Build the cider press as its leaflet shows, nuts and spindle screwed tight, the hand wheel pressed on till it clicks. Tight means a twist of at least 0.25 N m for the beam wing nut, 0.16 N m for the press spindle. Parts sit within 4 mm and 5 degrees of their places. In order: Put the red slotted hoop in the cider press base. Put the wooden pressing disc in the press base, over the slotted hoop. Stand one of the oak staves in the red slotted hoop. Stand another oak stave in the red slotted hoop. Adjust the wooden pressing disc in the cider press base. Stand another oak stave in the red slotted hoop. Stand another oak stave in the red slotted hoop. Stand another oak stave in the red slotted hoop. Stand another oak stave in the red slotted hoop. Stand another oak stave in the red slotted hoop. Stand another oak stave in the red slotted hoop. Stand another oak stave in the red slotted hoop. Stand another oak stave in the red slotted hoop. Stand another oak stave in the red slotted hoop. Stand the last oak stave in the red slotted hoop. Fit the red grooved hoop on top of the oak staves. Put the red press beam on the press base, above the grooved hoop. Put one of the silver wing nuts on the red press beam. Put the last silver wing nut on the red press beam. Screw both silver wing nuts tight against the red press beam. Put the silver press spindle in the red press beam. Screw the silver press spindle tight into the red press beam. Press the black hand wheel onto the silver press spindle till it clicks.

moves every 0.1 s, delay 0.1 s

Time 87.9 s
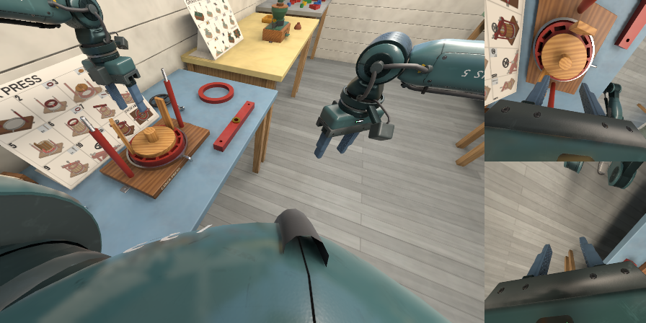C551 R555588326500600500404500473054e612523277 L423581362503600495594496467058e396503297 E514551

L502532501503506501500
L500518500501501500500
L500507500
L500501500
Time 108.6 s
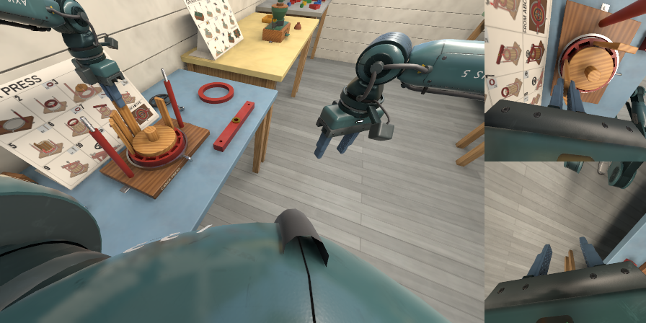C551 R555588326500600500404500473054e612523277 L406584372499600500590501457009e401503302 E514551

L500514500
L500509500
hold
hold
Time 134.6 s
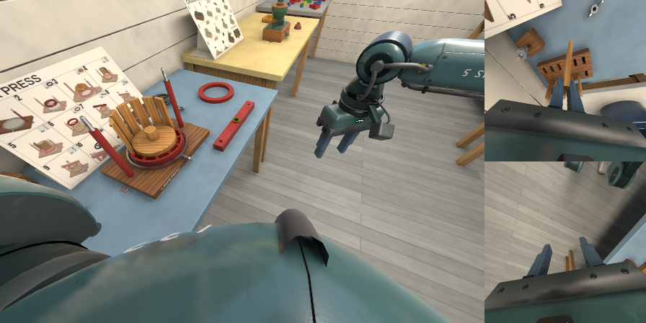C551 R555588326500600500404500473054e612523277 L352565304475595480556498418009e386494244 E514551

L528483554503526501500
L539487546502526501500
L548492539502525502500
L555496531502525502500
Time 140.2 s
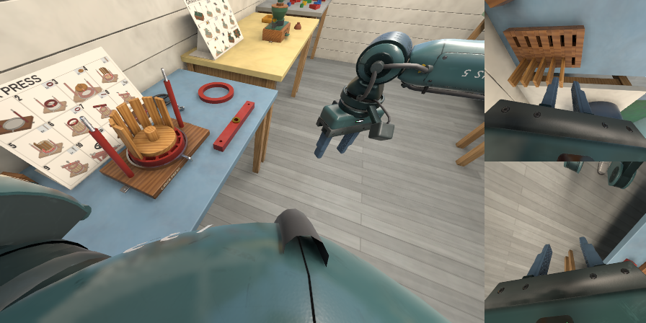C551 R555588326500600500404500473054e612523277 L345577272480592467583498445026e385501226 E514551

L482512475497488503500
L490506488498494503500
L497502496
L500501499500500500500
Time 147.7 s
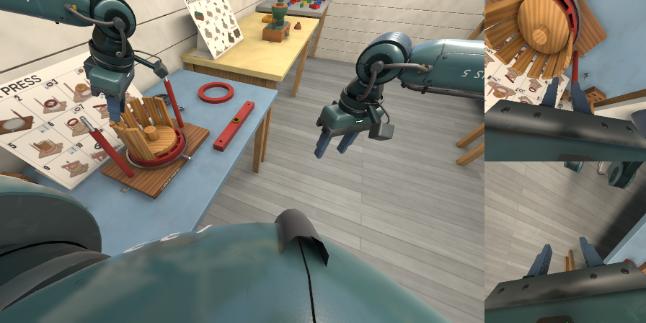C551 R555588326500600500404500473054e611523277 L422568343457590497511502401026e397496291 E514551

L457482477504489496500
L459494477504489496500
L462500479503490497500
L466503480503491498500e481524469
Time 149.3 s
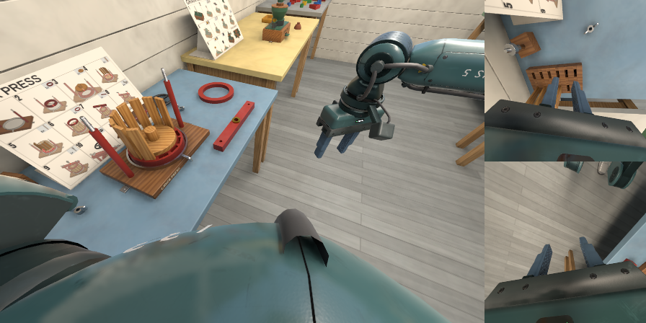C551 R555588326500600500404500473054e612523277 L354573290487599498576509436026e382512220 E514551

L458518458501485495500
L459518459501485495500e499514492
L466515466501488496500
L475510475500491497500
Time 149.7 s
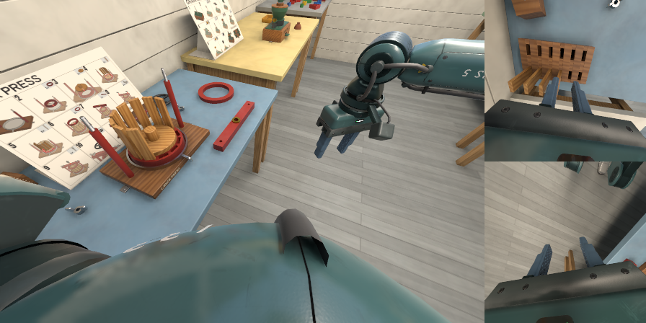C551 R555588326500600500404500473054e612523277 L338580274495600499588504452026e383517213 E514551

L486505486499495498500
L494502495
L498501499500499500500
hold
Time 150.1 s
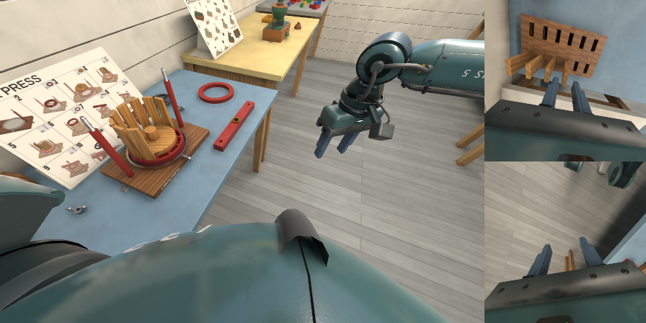C551 R555588326500600500404500473054e612523277 L328584264500600499593500463026e383519214 E514551

L500500500
hold
hold
L501511499
L501521499
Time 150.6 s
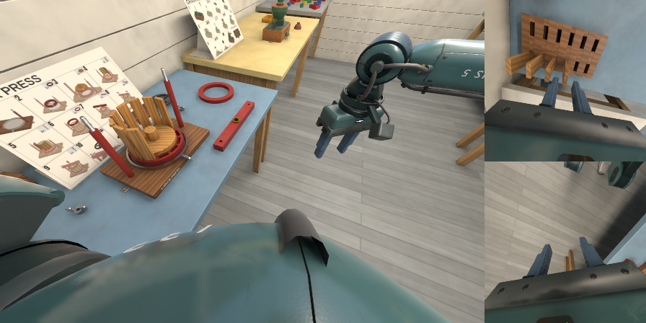C551 R555588326500600500404500473054e612523277 L328585264499600499593500464026e382519214 E514551

L500523500
L500519500
L501511500
hold
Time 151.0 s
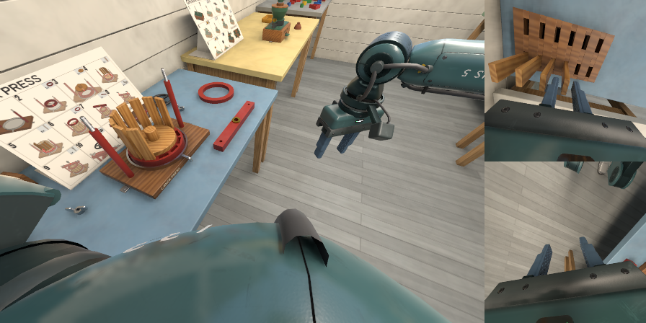C551 R555588326500600500404500473054e612523277 L329594264500600499593500463026e382522214 E514551

L500500500
L499500499500500501474
hold
hold
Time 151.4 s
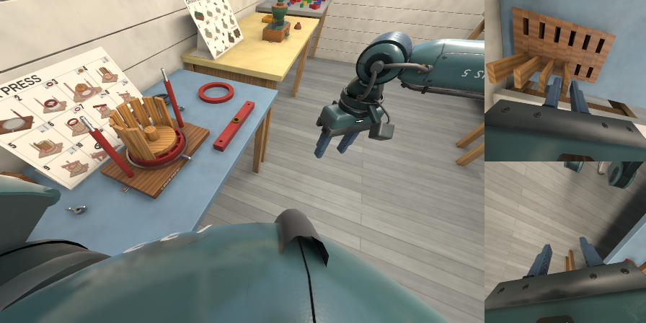C551 R555588326500600500404500473054e612523277 L328594264499600499593501463015e382523213 E514551

hold
hold
hold
L500484500
L503467502e504490498
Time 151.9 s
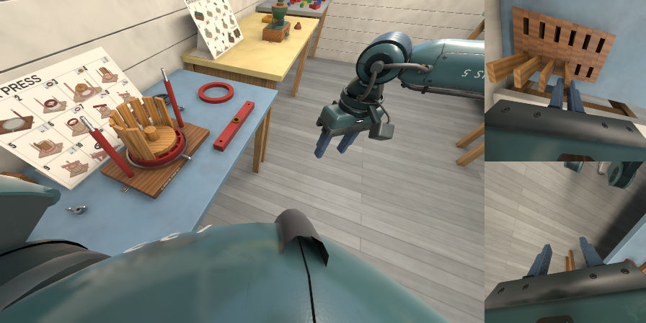C551 R555588326500600500404500473054e612523277 L329594263499600499593501463009e382522213 E514551

L518460511500502500500e507486496
L533462521500505499500
L542464526500507499500
L546466528500507499500
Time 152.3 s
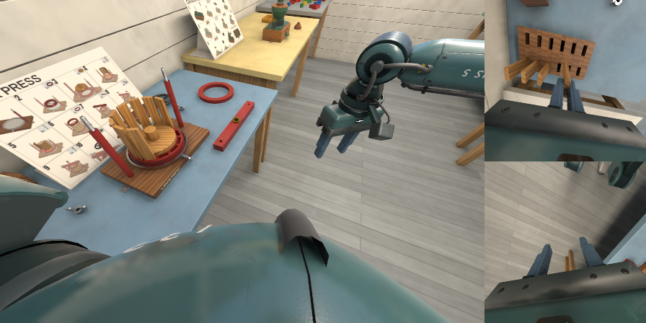C551 R555588326500600500404500473054e612523277 L338577270499600499591501459009e385516212 E514551

L546467528500507499500e501496501
L546467529500507499500e496501505
L545467529500507499500e496495510
L547467530500508499500
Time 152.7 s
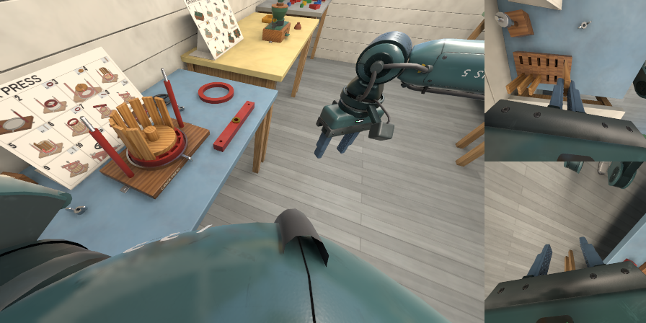C551 R555588326500600500404500473054e612523277 L358562282498600499586501450009e386513212 E514551

L547467530500508500500
L546468529500507500500
L546467529500507499500
L547467530500507499500
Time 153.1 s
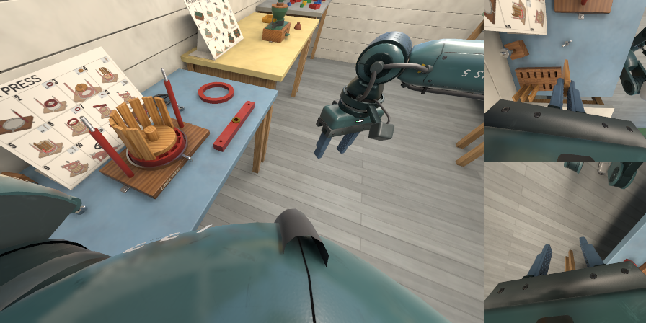C551 R555588326500600500404500473054e612523277 L377548295498600499580501440009e385506220 E514551

L547469531500507499500
L546472532501507499500
L546476535501507498500e505478542
L547480539500507498500e511475545
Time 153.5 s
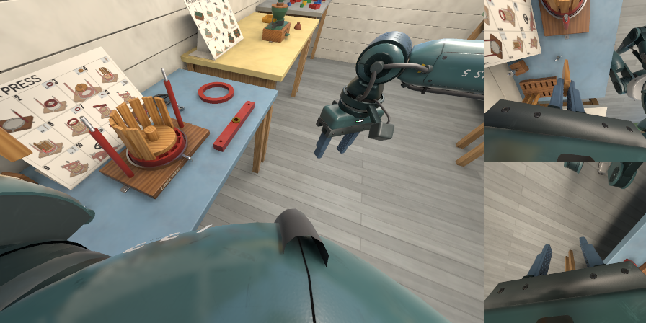C551 R555588326500600500404500473054e612523277 L395536307497600499574501433009e384499235 E514551

L546486543500507499500e516474548
L544491545501507499500e521476548
L543497547501507499500e521482550
L542504548501507499500e519491552
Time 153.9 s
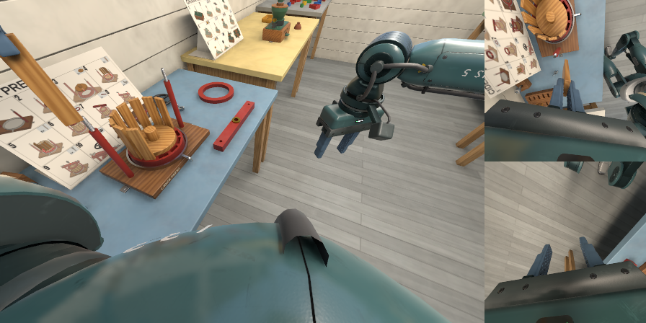C551 R555588326500600500404500473054e612523277 L417529327498600499566500424009e391487255 E514551

L539516546501507499500e514501552
L534530540501506499500e512507545
L524543529e507509533
L515551518501502499500
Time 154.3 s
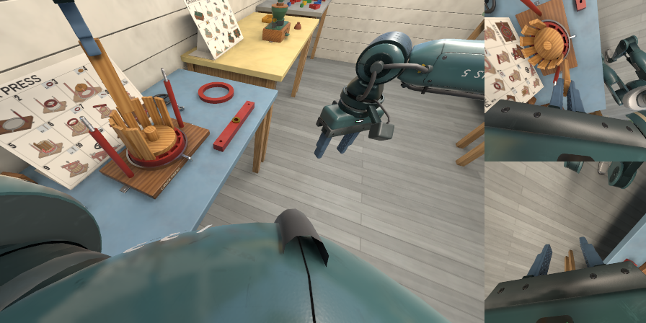C551 R555588326500600500404500473054e612523277 L433538345498600499558500418009e398486277 E514551

L506549509
L501543503
L500538501
L500537500
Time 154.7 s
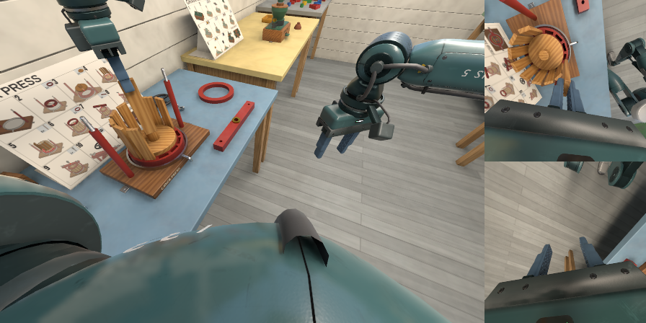C551 R555588326500600500404500473054e612523277 L436558348498600499557500418009e398490285 E514551

L500538500
L500536500
L500531500
L499525500
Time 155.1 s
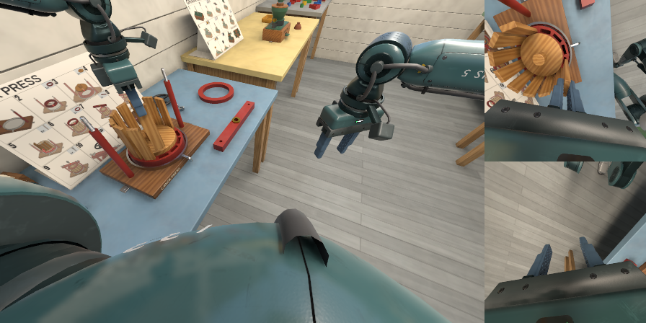C551 R555588326500600500404500473054e612523277 L436574348498600499557500417009e397494289 E514551

L499515500
L500506500
hold
hold
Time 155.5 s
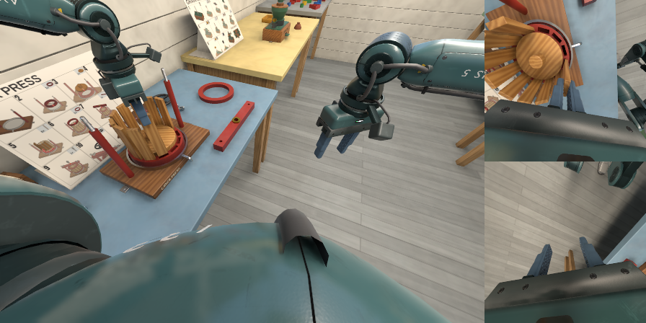C551 R555588326500600500404500473054e612523277 L436580348499600500556500417009e397496291 E514551

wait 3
L499503501
L498507501
L498511501
L499513500
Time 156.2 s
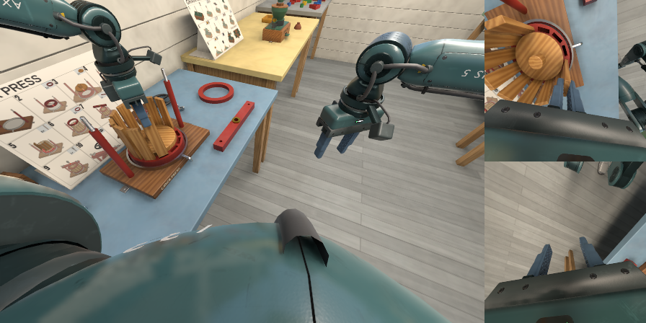C551 R555588326500600500404500473054e612523277 L435582348499600500557500417009e397497291 E514551

L500516500
L500516500
L499510500
hold
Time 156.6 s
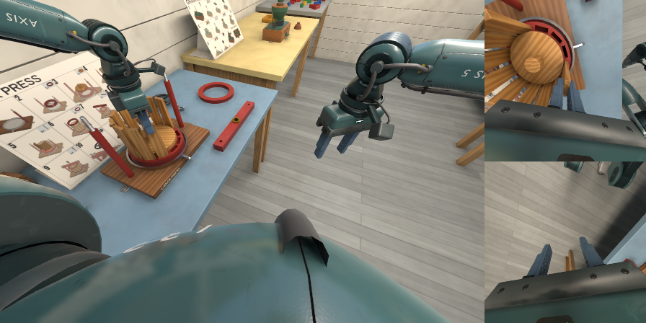C551 R555588326500600500404500473054e612523277 L435588348499600499556500417009e397499294 E514551

L500501500
hold
L500501500500499500517
hold
L500500500
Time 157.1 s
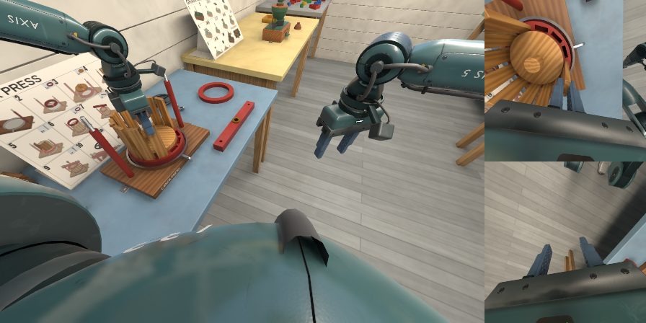C551 R555588326500600500404500473054e612523277 L435588348499600500557500418009e397499294 E514551

hold
L500496500
L500482500
L498465498
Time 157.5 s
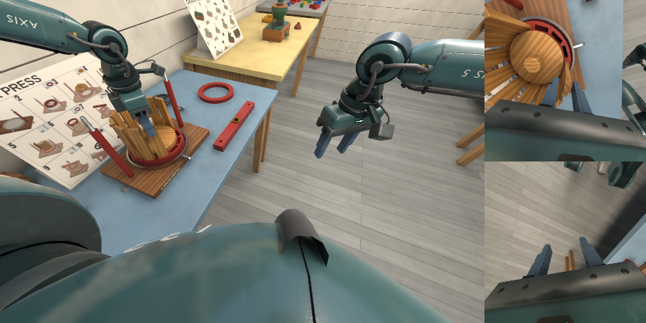C551 R555588326500600500404500473054e612523277 L435588348499600500557500418026e397499294 E514551

L491454487500499500500
L482454475500497500500
L474469463500495500500
L469487456499494501500e474507450
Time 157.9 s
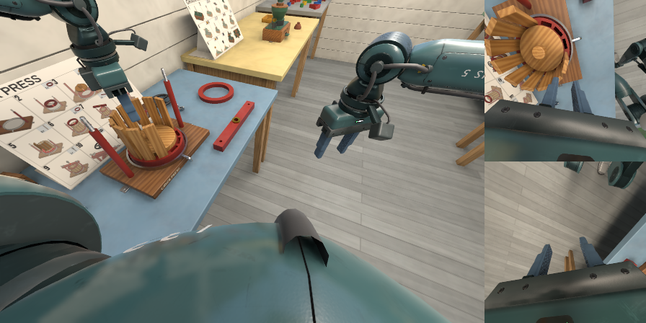C551 R555588326500600500404500473054e612523277 L431570343499600500559501419026e392495282 E514551

L467497453499493501500e480506446
L467500453499493500500e486504443
L464502453499493500500e494501439
L458504452499493501500e502498436
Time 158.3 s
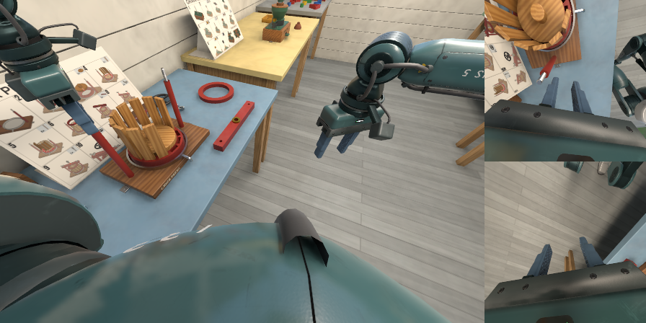C551 R555588326500600500404500473054e612523277 L417566323499600501567501426026e382498258 E514551

L452506454499492501500e505504437
L447507458499492500500e502517443
L444509463499492500500e498530451
L441511468499492501500e500526461
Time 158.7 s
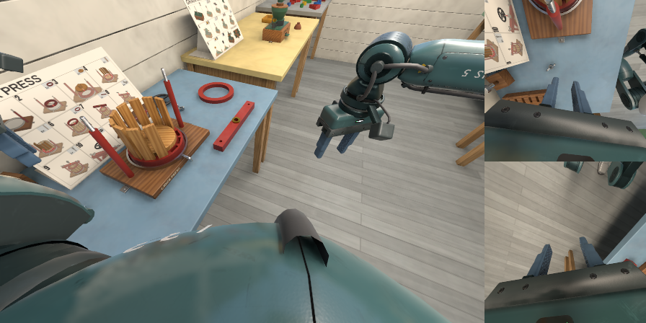C551 R555588326500600500404500473054e612523277 L397569304500600500575500434026e383501231 E514551

L440513471499492501500e501525470
L439513472499492501500e502520477
L438514473499492501500e503512484
L438513472500492502500e503507490
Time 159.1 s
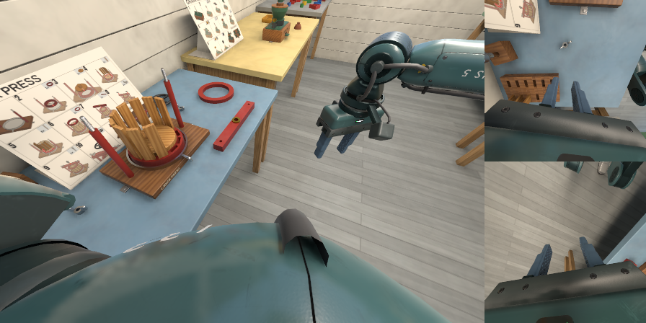C551 R555588326500600500404500473054e612523277 L372574291500600500582500443026e383513217 E514551

L438513472500492502500
L438512472500492501500
L437513473499492501500
L438513473499492501500
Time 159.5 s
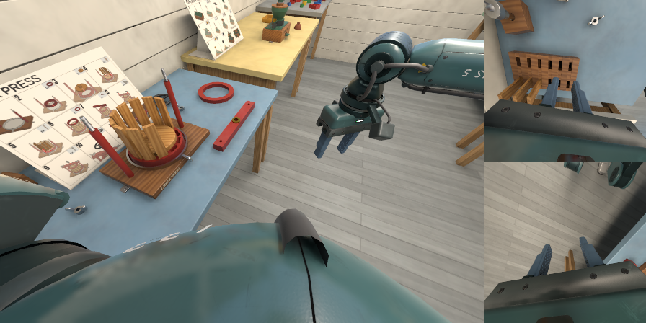C551 R555588326500600500404500473054e612523277 L346579279500600500588500453026e383516215 E514551

L444511475500493501500
L457508481500495502500
L472505487499497502500
L486502493
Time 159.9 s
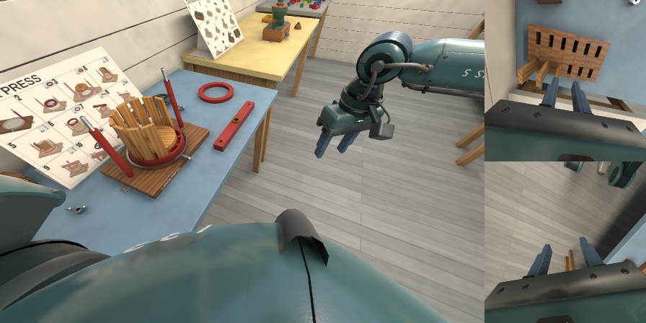C551 R555588326500600500404500473054e612523277 L323584269500600499593500462026e379521220 E514551

hold
L499500499500499501500
L499500500
Le499504499
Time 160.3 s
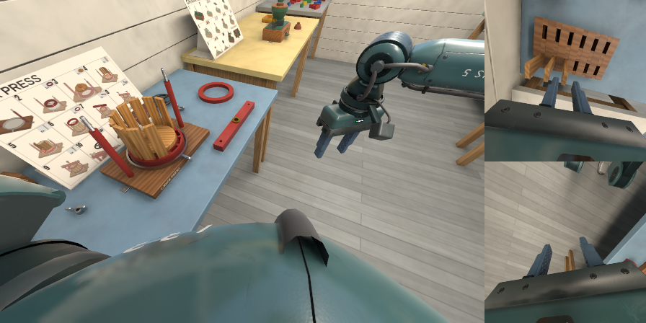C551 R555588326500600500404500473054e612523277 L320584267499600499593500463026e378521221 E514551

hold
hold
hold
L500511500
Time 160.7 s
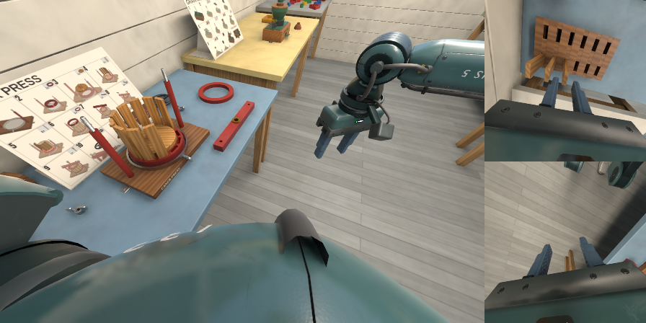C551 R555588326500600500404500473054e612523277 L320585267499600499593501464026e378523221 E514551

L500521500
L500523501
L500518500
L500510500
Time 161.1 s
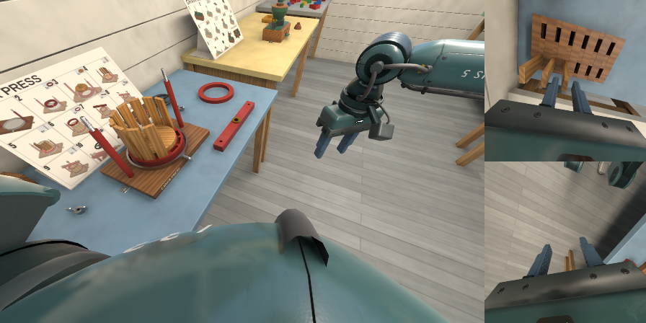C551 R555588326500600500404500473054e612523277 L320592267499600499593500464026e377525221 E514551

hold
L500500500
L500500500500500500474
hold
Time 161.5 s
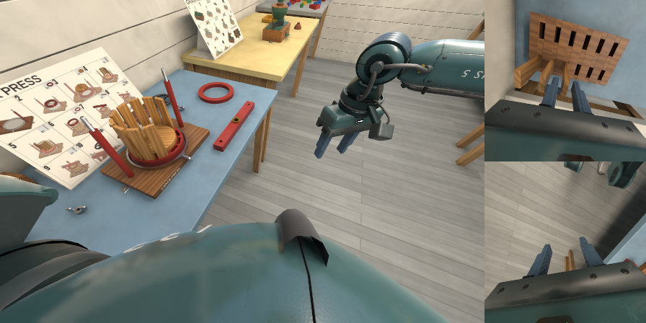C551 R555588326500600500404500473054e612523277 L320594267499600499593501464026e377526221 E514551

hold
hold
hold
hold
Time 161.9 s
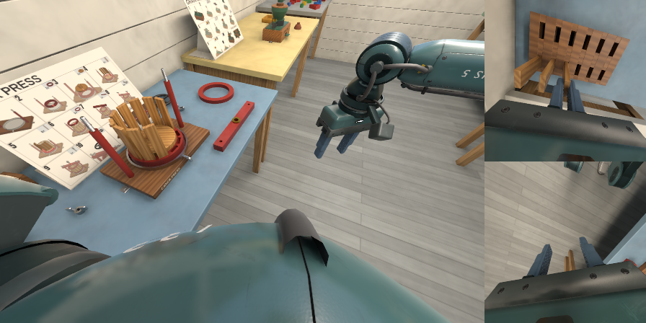C551 R555588326500600500404500473054e612523277 L320594267499600499593500464009e377526221 E514551

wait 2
L500484500
L503468502
L519461510
L535463520500501500500e509482492
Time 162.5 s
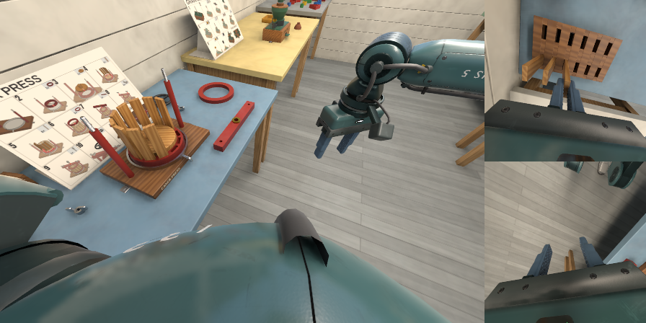C551 R555588326500600500404500473054e612523277 L321585268499600499593501464009e378523221 E514551

L544465525e510484491
L547468527500501499500
L549470528
L549470528
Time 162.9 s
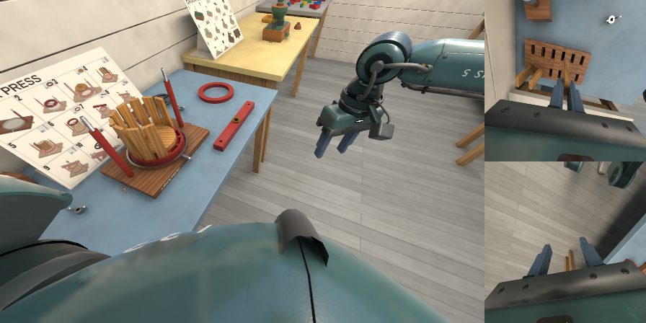C551 R555588326500600500404500473054e612523277 L340570279498600499593501462009e382515218 E514551

L549469528
L549469528500501499500
L548470528
L548470529
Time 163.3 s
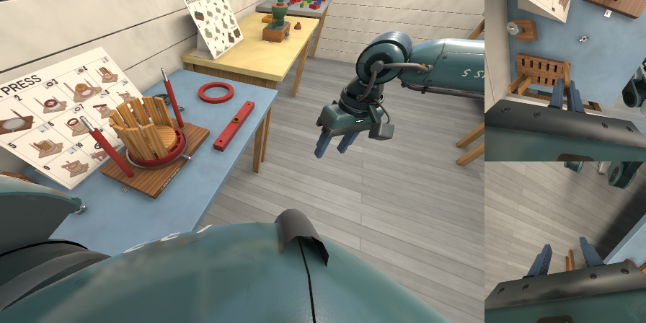C551 R555588326500600500404500473054e612523277 L361557292498600499592501461009e384507220 E514551

L549470528501501499500
L549470528
L548470528500501499500
L548470529
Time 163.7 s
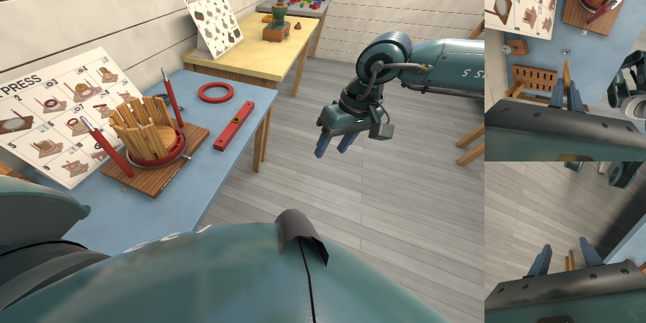C551 R555588326500600500404500473054e612523277 L382544304498600499592502460009e384501228 E514551

L548473531
L548476534
L549481537501501499500e516475541
L549486540e516480545
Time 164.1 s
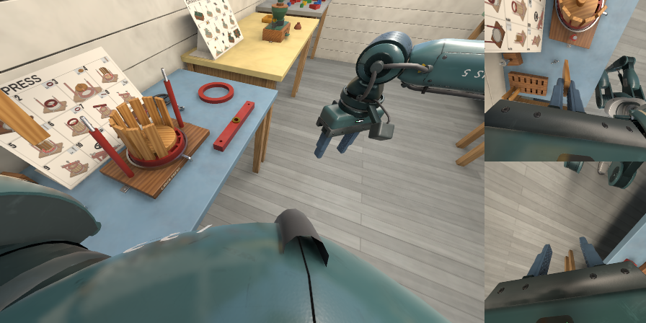C551 R555588326500600500404500473054e612523277 L402533318498600499591501459009e387492244 E514551

L547491542e516486549
L545495544e516492552
L545499545501501499500e518497554
L545504545e520502554
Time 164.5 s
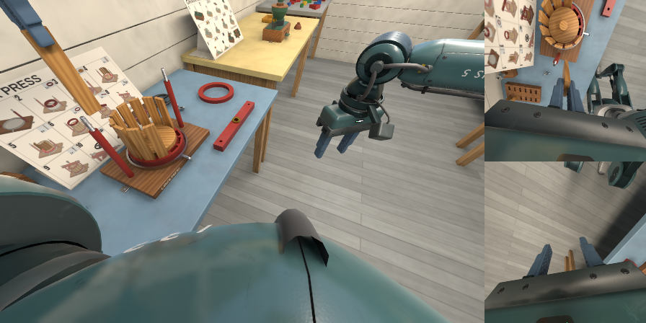C551 R555588326500600500404500473054e612523277 L423529336498600499591502458009e395485264 E514551

L541516543e518507550
L536530538e515512544
L525544527e504519535
L515551517e496522525
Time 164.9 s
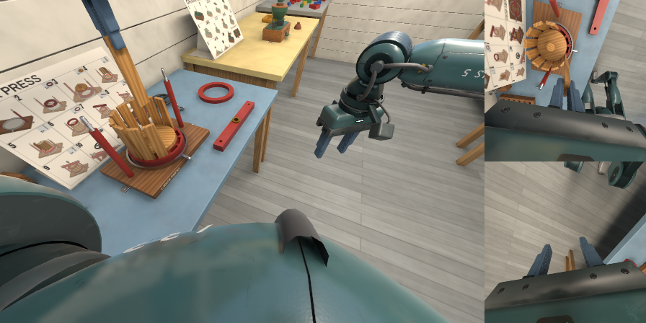C551 R555588326500600500404500473054e612523277 L440538353498600499590502457009e403487286 E514551

L506548508e494518515
L502542503e494513509
L500538501
L499537500500500500500
